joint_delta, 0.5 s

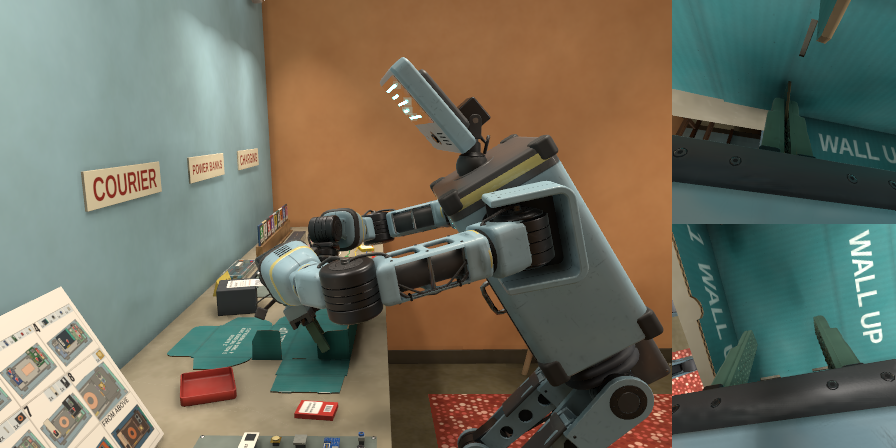R joints 102 29 -74 105 82 -79 -17, 484 -29 61, 0 38 -92, 100 -1 0, 63. L joints 109 27 -86 86 104 -103 61, 464 129 37, -47 0 -88, 0 -100 0, 3. Torso joints 362. Base. Camera 293 1267 494, 12 -98 -16, -99 -11 -4

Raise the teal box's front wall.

R468576519682488537602471 L496501497502496504500502 B500500500
